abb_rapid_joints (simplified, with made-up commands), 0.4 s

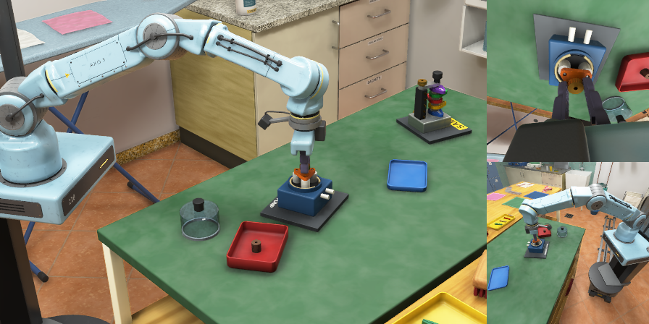R joints -10 60 -25 51 -3 86 -40, 746 4 112, 1 -1 -100, 9 -100 1, 21. Torso joints 561. Base. Camera 1046 -1432 920, -26 84 -48, 96 27 -5
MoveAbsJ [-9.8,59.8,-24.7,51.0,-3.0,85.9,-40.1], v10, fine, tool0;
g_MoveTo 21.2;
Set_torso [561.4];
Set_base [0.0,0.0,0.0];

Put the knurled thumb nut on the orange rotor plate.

MoveAbsJ [-13.3,64.2,-39.3,47.3,8.4,91.9,5.1], v150, fine, tool0;
g_MoveTo 0.0;
